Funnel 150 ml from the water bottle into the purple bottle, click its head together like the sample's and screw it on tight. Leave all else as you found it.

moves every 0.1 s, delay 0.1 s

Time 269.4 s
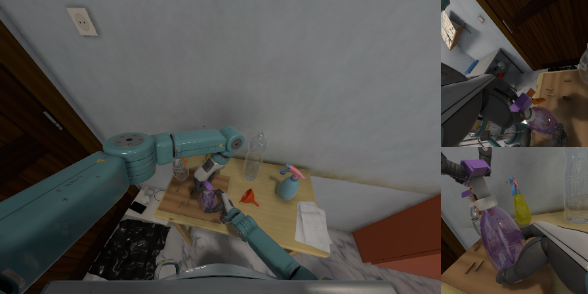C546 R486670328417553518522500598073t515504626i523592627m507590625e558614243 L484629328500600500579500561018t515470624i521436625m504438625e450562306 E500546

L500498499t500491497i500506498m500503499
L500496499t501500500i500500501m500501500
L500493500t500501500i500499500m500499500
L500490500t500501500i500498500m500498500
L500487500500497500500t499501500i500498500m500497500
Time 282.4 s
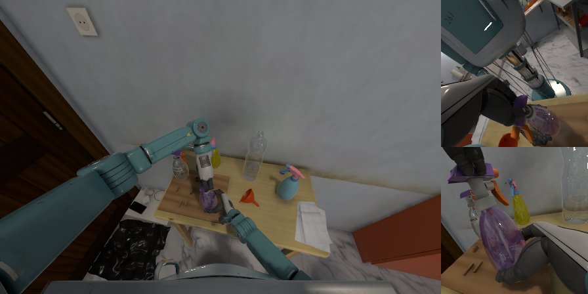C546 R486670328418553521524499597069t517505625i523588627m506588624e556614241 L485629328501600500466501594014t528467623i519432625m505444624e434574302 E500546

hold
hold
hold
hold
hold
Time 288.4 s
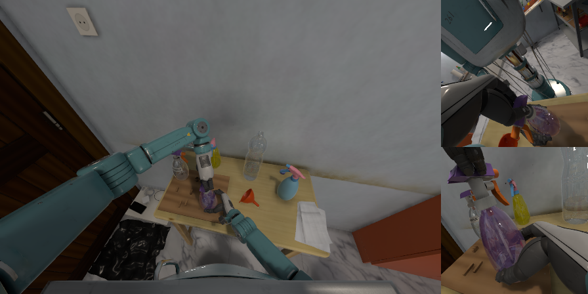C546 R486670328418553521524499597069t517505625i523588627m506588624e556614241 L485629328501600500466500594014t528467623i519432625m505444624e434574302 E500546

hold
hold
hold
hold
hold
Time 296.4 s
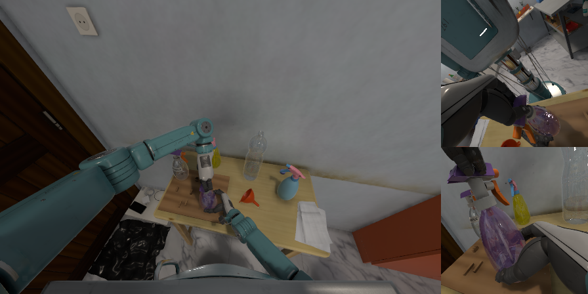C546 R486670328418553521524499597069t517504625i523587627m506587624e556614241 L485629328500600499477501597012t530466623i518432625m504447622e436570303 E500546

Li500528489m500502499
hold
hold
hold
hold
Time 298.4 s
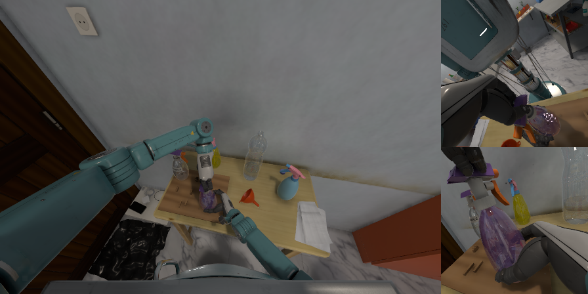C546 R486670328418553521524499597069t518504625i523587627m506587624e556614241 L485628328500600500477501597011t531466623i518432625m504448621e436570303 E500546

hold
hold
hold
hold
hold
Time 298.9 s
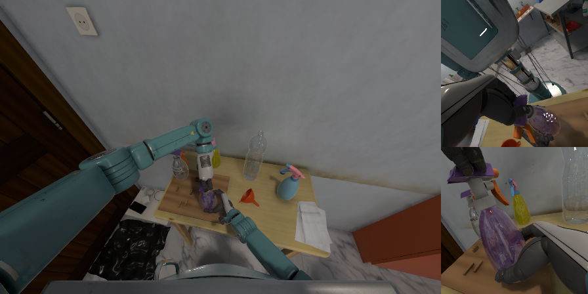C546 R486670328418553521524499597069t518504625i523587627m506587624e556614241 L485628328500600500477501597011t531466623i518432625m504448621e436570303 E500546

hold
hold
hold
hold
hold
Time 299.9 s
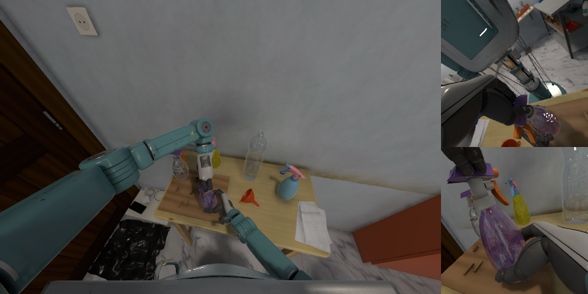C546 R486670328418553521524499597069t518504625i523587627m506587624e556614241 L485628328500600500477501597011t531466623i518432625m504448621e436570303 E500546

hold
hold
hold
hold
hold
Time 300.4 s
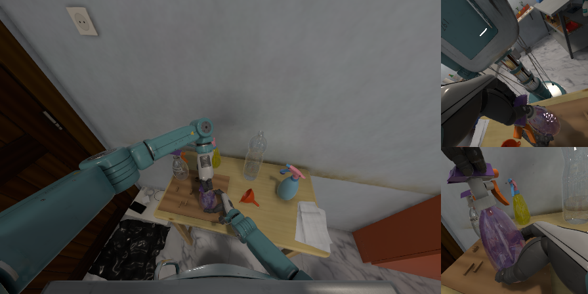C546 R486670328418553521524499597069t518504625i523587627m506587624e556614241 L485628328500600500477501597011t531466623i518432625m504448621e436570303 E500546

hold
Rt500536495i499489500 Lt486468485i502525491
Rt499528498i499494500m500486499 Lt494488496i501511497m500501499
Rt498506501i500506500m501502502 Lt500501500i500499500m500499500
Rt498487499i500516498m501516502
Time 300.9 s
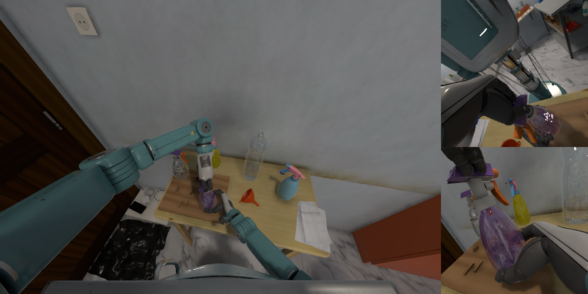C546 R486670328418553521524499597069t518504625i523588627m506587624e556614241 L485628328500600499477501597011t532466623i518432625m504448621e436570303 E500546

Rt498483497m500518500 Lt498502500i501498500m500497500
Rt498483496i500512497m500516499 Lt497502500i500497500m500497500
Rt499491498i500505499m500506499 Lt498505500i500495500m500494501
Rt500498500 Lt491513501i501490500m500482503
Rm500499500 Lt488513501i502490500m500478503
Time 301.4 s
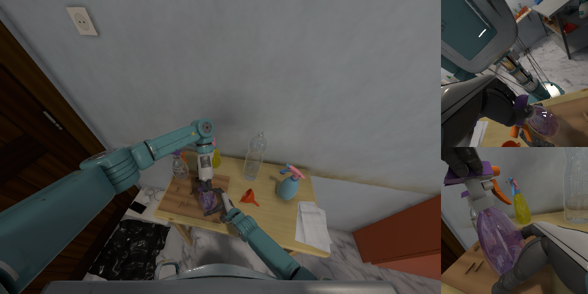C546 R486670328417553518522500598096t515486622i524606624m507608625e558614243 L485629328500600500479500598019t531470623i518428625m504444621e436570303 E500546

Lt488509501i502494500m500485502
Rt500501500 Lt492504501i502498500m500494501
hold
Lt498500500
Lt498500500
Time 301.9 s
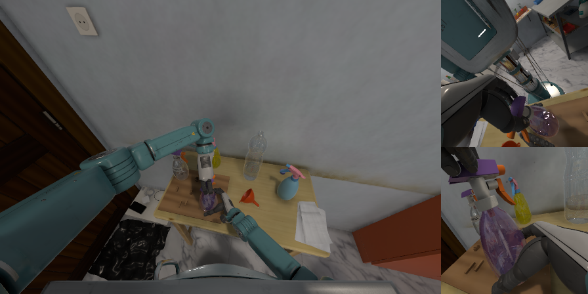C546 R486670328417553518522500598096t515488623i524606624m507607625e558614243 L485629328500600500479500598047t517483625i521419625m504424625e436570303 E500546

hold
Lt499500500
hold
L500500500500496500500
L500500500500490500500e489497500
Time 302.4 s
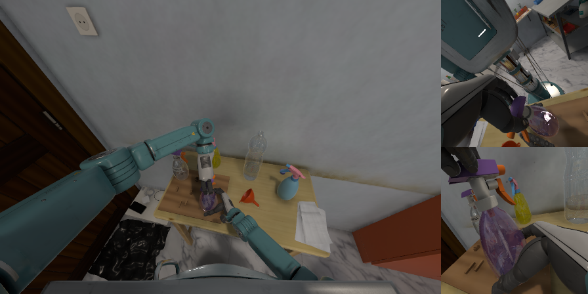C546 R486670328417553518522500598096t515488623i524606624m507607625e558614243 L485629328500600500479500598047t515483624i521419625m504424625e436570303 E500546

L499500500500485500500
R500500500 L499500500500482500500i500501500
R508495499 L500500500500481499500i500503500
R518488497 L500500500500481499500i500504500
R526481494 L500499500500481500500i500504500
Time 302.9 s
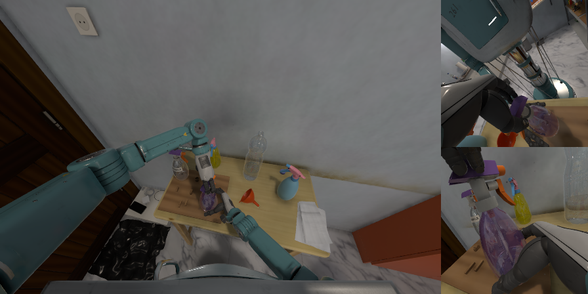C546 R487669328417553518522500598096t515488623i524606624m507607625e560614243 L485629328500600500454500589046t515483624i521420625m504424625e429571302 E500546

R530475493 L500499500500481500500
R533470491 L499500500500481500500
R536467489 L499500500500481500500
R539466486 L500500500500481500500
R540465485 L500499500500482499500
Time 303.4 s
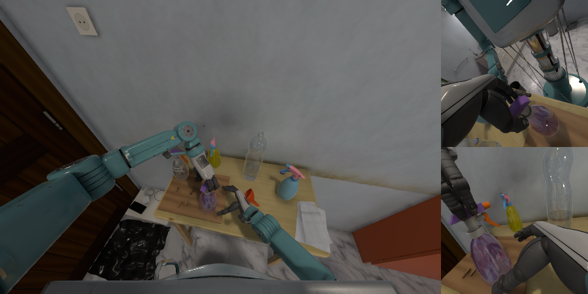C546 R503656324417553518522500598096t515488623i523606624m507607625e578612234 L484629328499600500427500568044t515483624i521424625m504424625e419574299 E500546

R535469487 L500493500500486500500
R528475490 L500485500500491500500
R517485494 L499478499500495500500
L496473497
R501499500 L491466491
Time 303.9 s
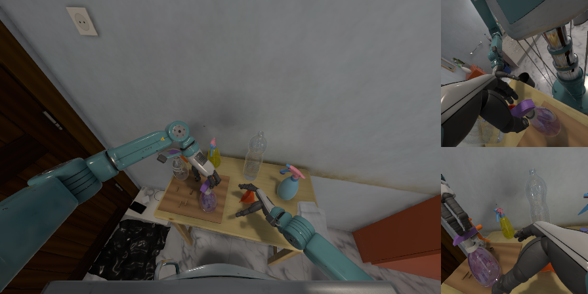C546 R519642317417553518522500598096t515488623i523606624m507607625e595604227 L484623328500600500413500550044t515483624i521424625m504424625e412573297 E500546

L485459486
L484461483
L485467486
L491480491
hold
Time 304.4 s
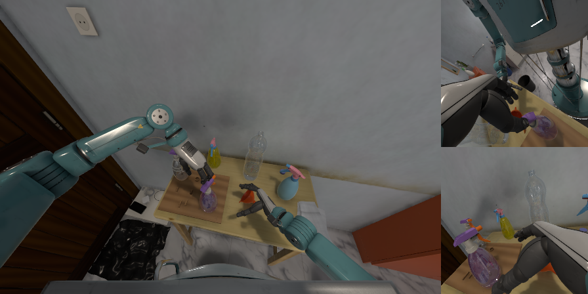C546 R520641317417553518522500598096t515488623i523606624m507607625e596604227 L478604321500600500413499550044t515483624i521424625m504424625e402566295 E500546

L500499499
hold
hold
hold
hold
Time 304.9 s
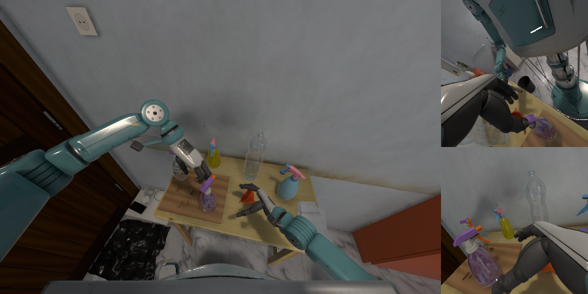C546 R520641317417553518522500598096t515488623i523606624m507607625e596604227 L477602320500600500413500550044t515483624i521424625m504424625e401565295 E500546

L500501501
hold
hold
hold
hold
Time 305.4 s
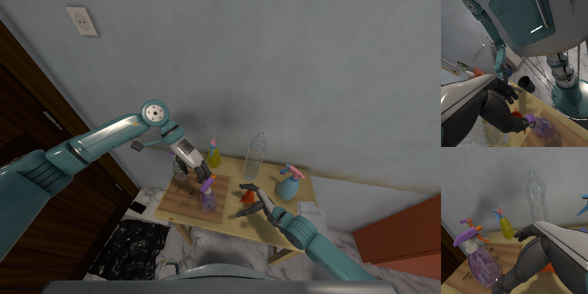C546 R520641317417553518522500598096t515488623i523606624m507607625e596604227 L477602321500600500413500550044t515483624i521424625m504424625e401565295 E500546

hold
hold
hold
hold
hold
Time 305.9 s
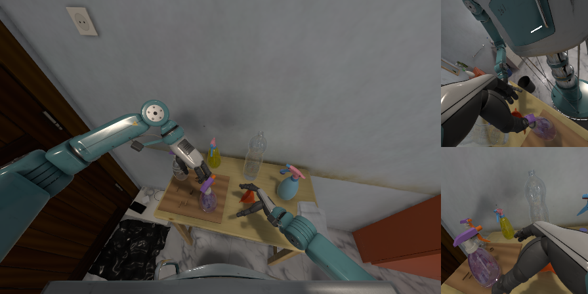C546 R520641317417553518522500598096t515488623i523606624m507607625e596604227 L477602321500600500413500550044t515483624i521424625m504424625e401565295 E500546

hold
hold
hold
hold
hold
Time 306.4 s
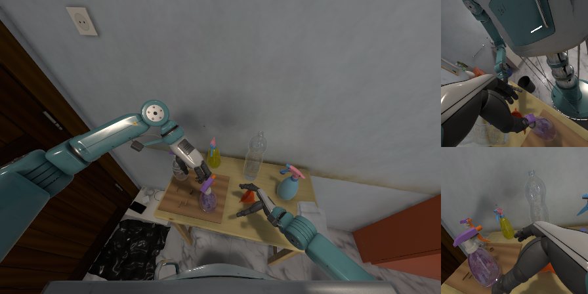C546 R520641317417553518522500598096t515488623i523606624m507607625e596604227 L477602321500600500413500550044t515483624i521424625m504424625e401565295 E500546

hold
hold
hold
hold
hold
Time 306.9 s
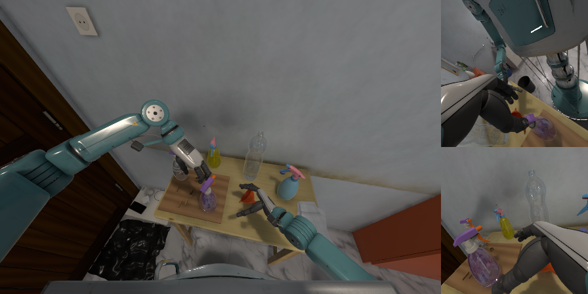C546 R520641317417553518522500598096t515488623i523606624m507607625e596604227 L477602321500600500413500550044t515483624i521424625m504424625e401565295 E500546

hold
hold
hold
hold
hold
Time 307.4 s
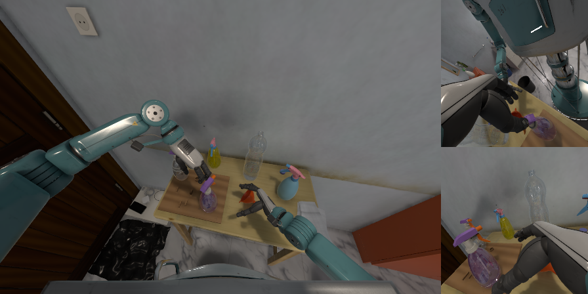C546 R520641317417553518522500598096t515488623i523606624m507607625e596604227 L477602321500600500413500550044t515483624i521424625m504424625e401565295 E500546

hold
hold
hold
hold
hold
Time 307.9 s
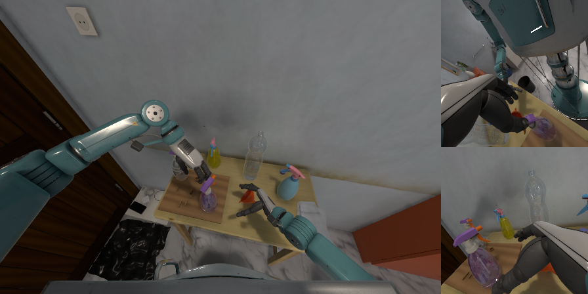C546 R520641317417553518522500598096t515488623i523606624m507607625e596604227 L477602321500600500413500550044t515483624i521424625m504424625e401565295 E500546

hold
hold
hold
hold
hold
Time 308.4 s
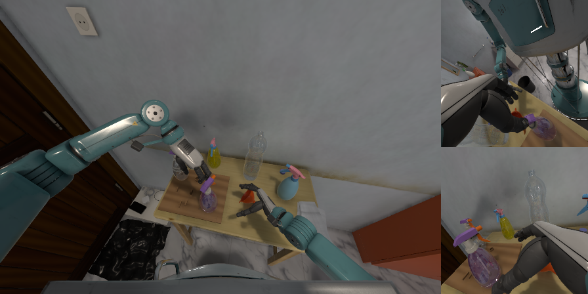C546 R520641317417553518522500598096t515488623i523606624m507607625e596604227 L477602321500600500413500550044t515483624i521424625m504424625e401565295 E500546

hold
hold
hold
hold
hold
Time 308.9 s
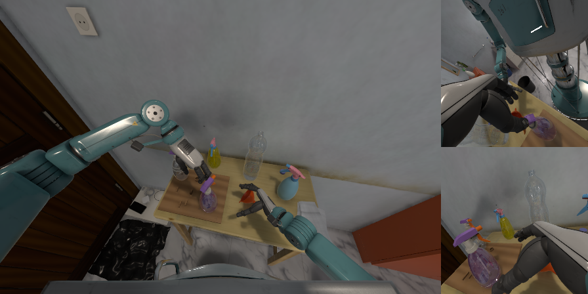C546 R520641317417553518522500598096t515488623i523606624m507607625e596604227 L477602321500600500413500550044t515483624i521424625m504424625e401565295 E500546

hold
hold
hold
hold
hold
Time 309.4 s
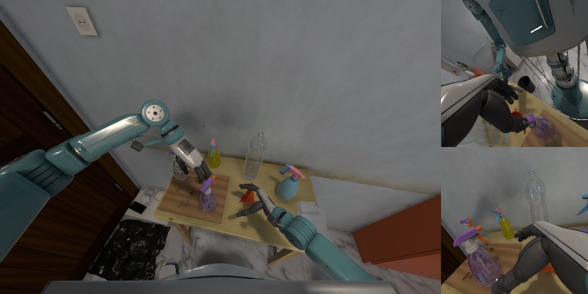C546 R520641317417553518522500598096t515488623i523606624m507607625e596604227 L477602321500600500413500550044t515483624i521424625m504424625e401565295 E500546

hold
hold
hold
hold
hold
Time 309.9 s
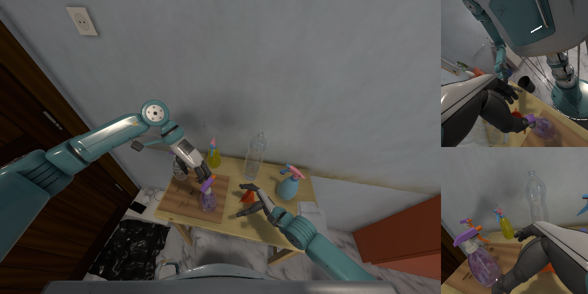C546 R520641317417553518522500598096t515488623i523606624m507607625e596604227 L477602321500600500413500550044t515483624i521424625m504424625e401565295 E500546

hold
hold
hold
hold
hold
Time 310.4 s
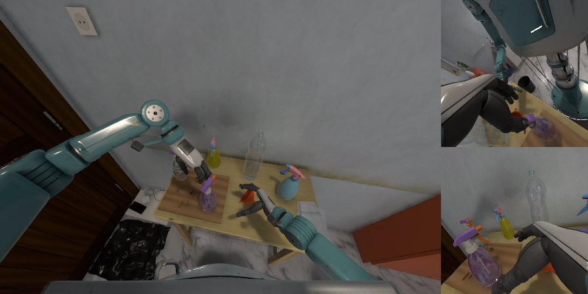C546 R520641317417553518522500598096t515488623i523606624m507607625e596604227 L477602321500600500413500550044t515483624i521424625m504424625e401565295 E500546

hold
hold
hold
hold
hold
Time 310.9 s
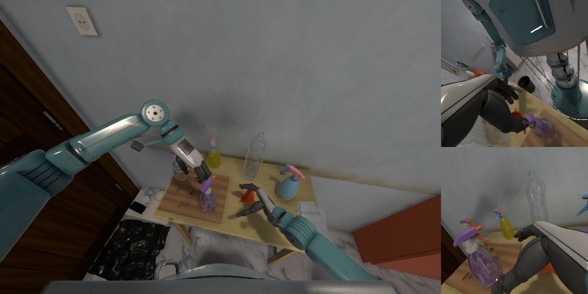C546 R520641317417553518522500598096t515488623i523606624m507607625e596604227 L477602321500600500413500550044t515483624i521424625m504424625e401565295 E500546

hold
hold
hold
hold
hold
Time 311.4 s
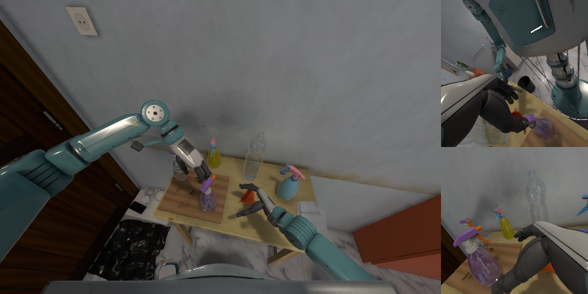C546 R520641317417553518522500598096t515488623i523606624m507607625e596604227 L477602321500600500413500550044t515483624i521424625m504424625e401565295 E500546

done
